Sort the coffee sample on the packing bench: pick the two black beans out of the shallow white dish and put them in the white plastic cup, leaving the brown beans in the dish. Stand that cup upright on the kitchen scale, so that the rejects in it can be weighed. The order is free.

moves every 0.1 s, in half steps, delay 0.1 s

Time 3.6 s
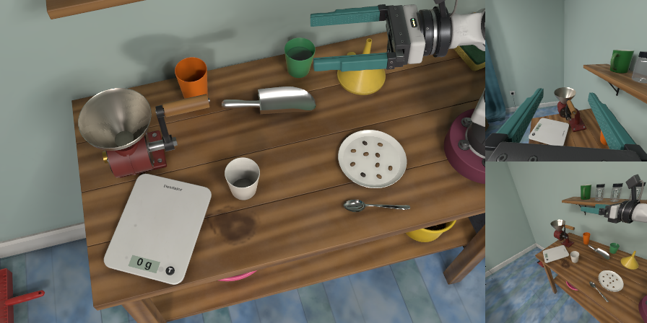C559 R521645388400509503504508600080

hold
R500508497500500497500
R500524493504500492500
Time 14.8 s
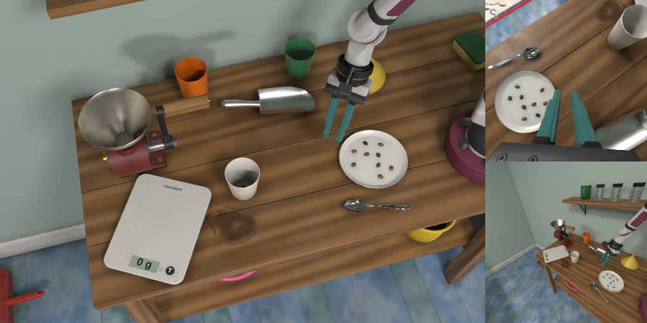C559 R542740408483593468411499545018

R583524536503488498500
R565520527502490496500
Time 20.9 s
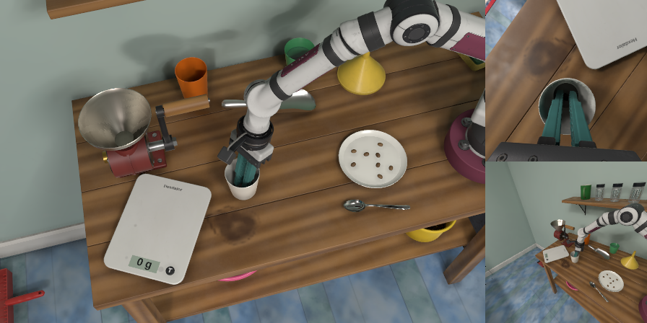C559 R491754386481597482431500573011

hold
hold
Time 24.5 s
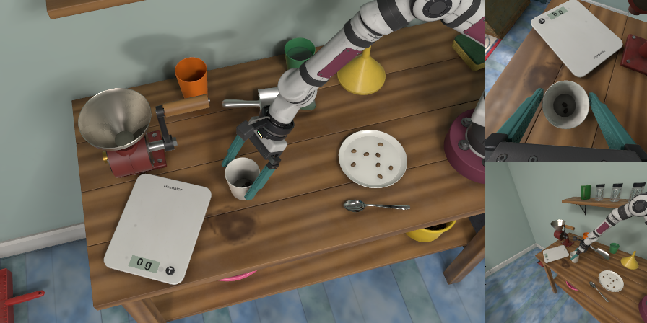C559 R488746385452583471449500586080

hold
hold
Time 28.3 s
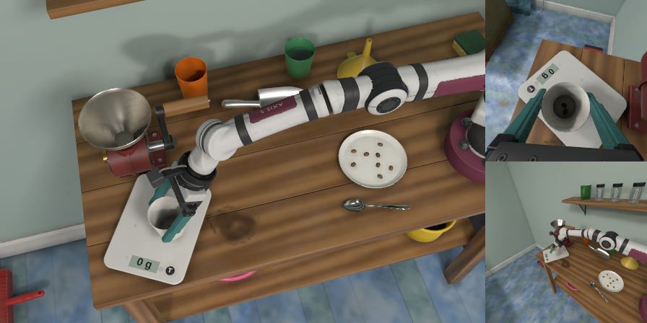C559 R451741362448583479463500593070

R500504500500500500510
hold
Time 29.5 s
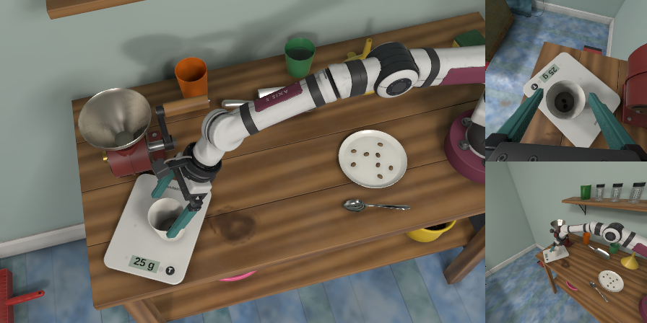C559 R455730363448583479463500593080

R552434499505500484500
R555440497507500480500
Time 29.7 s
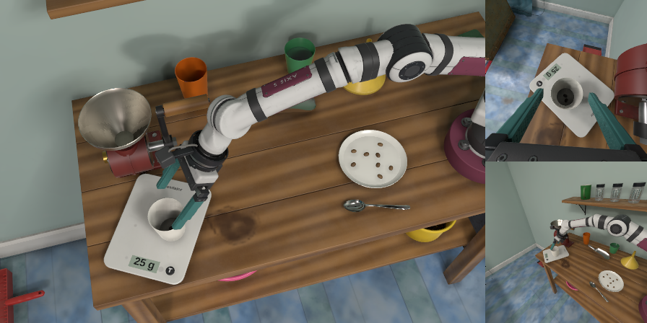C559 R459725363450584480463500593080

R545456497507500482500
R530472498505500489500
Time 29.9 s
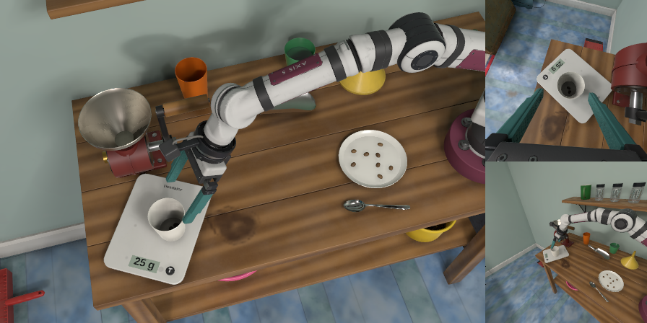C559 R464718363456588482463500593080

R514486499502500493500
R504496499
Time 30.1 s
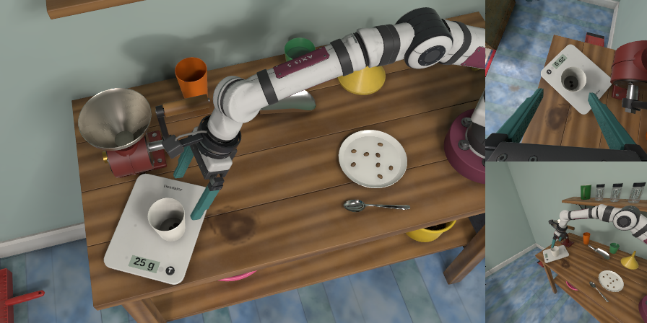C559 R468714363460590484463500593080

hold
hold
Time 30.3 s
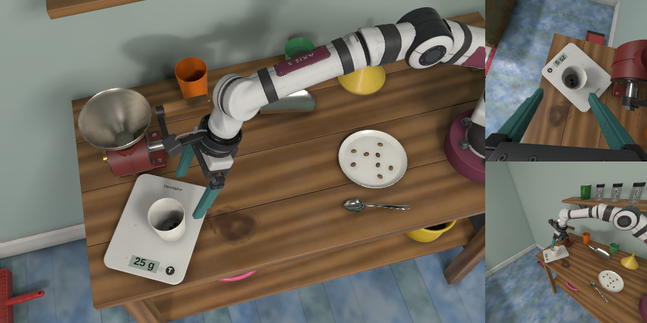C559 R468714363461591484463500593080

hold
hold
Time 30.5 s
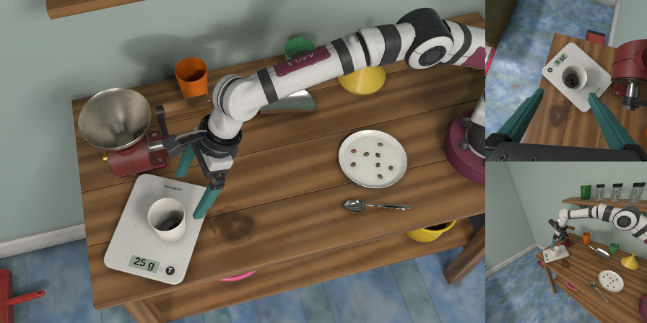C559 R468714363461591484463500593080

hold
hold
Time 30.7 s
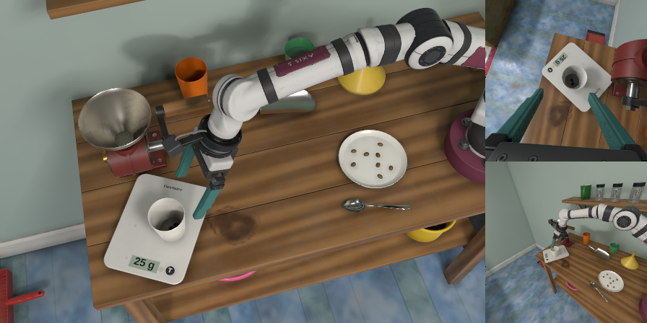C559 R468714363461591484463500593080

hold
hold
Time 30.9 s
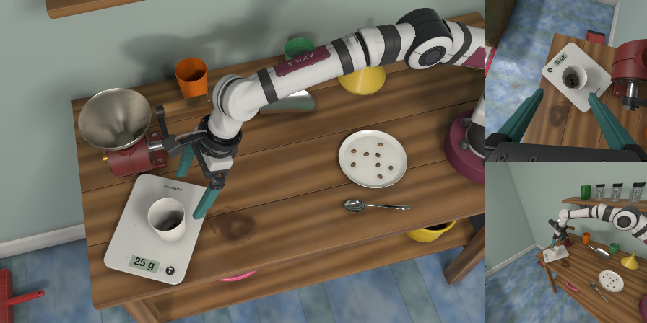C559 R468714363461591484463500593080

hold
hold
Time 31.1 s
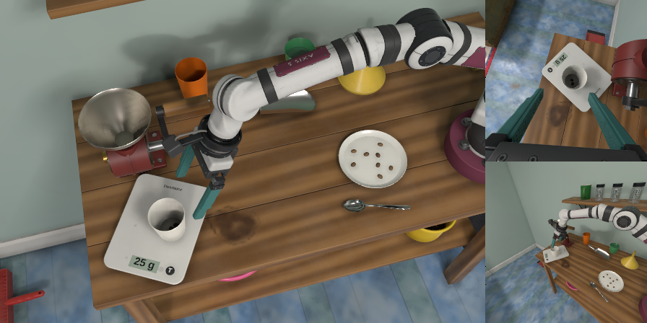C559 R468714363461591484463500593080

done
